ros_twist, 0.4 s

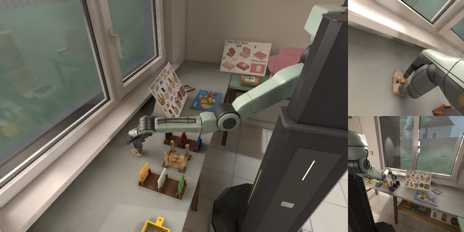R -91 739 31, 0 0 -100, 64 77 0, 11, tips 20 35 149, 20 78 150, 8 52 90, -13 48 80. Base. Camera -742 339 779, 78 23 -59, 27 -96 -2

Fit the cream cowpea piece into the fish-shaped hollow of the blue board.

twist: {linear: {x: -0.001, y: 0.001, z: -0.001}, angular: {x: 0.00, y: 0.00, z: 0.00}}
gripper: {position: 0.001}
thumb: {thumb_x: 0.001, thumb_y: 0.020, thumb_z: 0.000}
index: {index_x: 0.004, index_y: -0.016, index_z: 0.000}
middle: {middle_x: 0.000, middle_y: 0.000, middle_z: 0.000}
ring: {ring_x: 0.000, ring_y: 0.000, ring_z: 0.000}
cmd_vel: {linear: {x: 0.000, y: 0.000}, angular: {z: 0.000}}
